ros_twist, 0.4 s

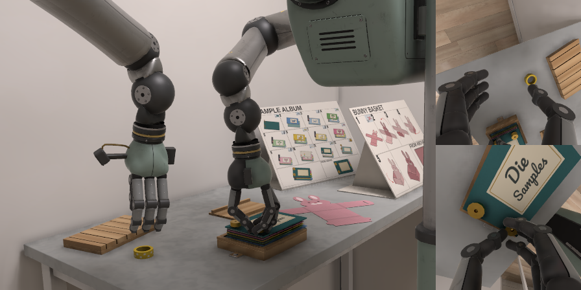R 284 43 64, -7 -4 -100, -83 -56 8, 15, tips 0 -10 143, 23 1 141, 0 23 147, -23 1 142. L 398 255 127, 22 2 -98, 88 -44 19, 69, tips 0 44 145, 23 -43 147, 0 -43 147, -23 -43 147. Base. Camera -289 830 376, 64 -76 -14, -77 -64 -4

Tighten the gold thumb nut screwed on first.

right_twist: {linear: {x: 0.001, y: 0.004, z: 0.000}, angular: {x: 0.01, y: -0.02, z: -0.01}}
right_gripper: {position: 0.002}
right_thumb: {thumb_x: 0.000, thumb_y: -0.038, thumb_z: 0.018}
right_index: {index_x: 0.000, index_y: -0.003, index_z: 0.000}
right_middle: {middle_x: 0.000, middle_y: 0.067, middle_z: 0.026}
right_ring: {ring_x: 0.000, ring_y: 0.000, ring_z: 0.000}
left_twist: {linear: {x: 0.000, y: 0.000, z: 0.000}, angular: {x: 0.00, y: 0.00, z: 0.00}}
left_gripper: {position: 0.070}
left_thumb: {thumb_x: 0.000, thumb_y: 0.000, thumb_z: 0.000}
left_index: {index_x: 0.000, index_y: 0.000, index_z: 0.000}
left_middle: {middle_x: 0.000, middle_y: 0.000, middle_z: 0.000}
left_ring: {ring_x: 0.000, ring_y: 0.000, ring_z: 0.000}
cmd_vel: {linear: {x: 0.000, y: 0.000}, angular: {z: 0.000}}
